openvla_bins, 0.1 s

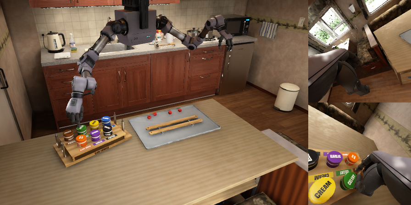R -421 112 1254, -2 88 48, -10 47 -87, 7, tips 19 37 108, 23 71 129, 5 47 97, -11 40 66, -27 37 60. L 551 -424 1747, 0 88 48, -64 -37 68, 66, tips 15 -6 125, 24 -88 125, 5 -87 126, -11 -40 66, -27 -38 59. Base. Camera 1673, 1 -88 -48

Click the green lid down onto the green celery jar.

128 128 128 128 128 128 245 128 126 128 128 128 128 128 132 127 128 128 128 128 128 128 128 128 128 128 128 128 176 128 128 128 128 128 128 128 128 128 128 128 128 128 128 128 128 128 128
